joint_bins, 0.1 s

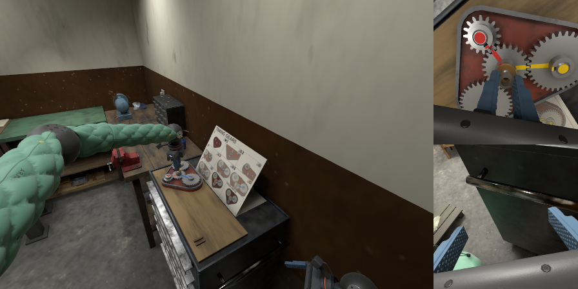R joints -17 28 -1 128 68 -67 128, 515 -203 9, 35 74 -57, 92 -40 4, 110. L joints 90 28 -113 58 -77 70 105, 1009 270 99, 0 0 -100, 98 -22 0, 18. Torso joints 904. Base. Camera 154 5 729, 87 5 -49, 6 -100 0

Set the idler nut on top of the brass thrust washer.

128 128 128 128 128 128 128 255 129 127 124 128 131 126 128 0 128 128 128 128
